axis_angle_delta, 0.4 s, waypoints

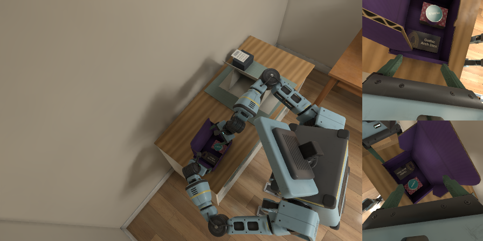R 526 -54 226, 49 15 -86, 77 -54 35, 100. L 560 104 78, -9 -46 -88, -98 19 0, 100. Base. Camera 307 429 1562, 31 -34 -89, -90 -41 -16

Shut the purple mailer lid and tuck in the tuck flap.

right position: 3.4 -0.4 4.2; rotation: -0.24 -0.18 0.95 23.5
left position: -0.1 0.0 -0.9; rotation: 0.90 -0.34 0.27 1.0
base: 0.0 0.0 0.0
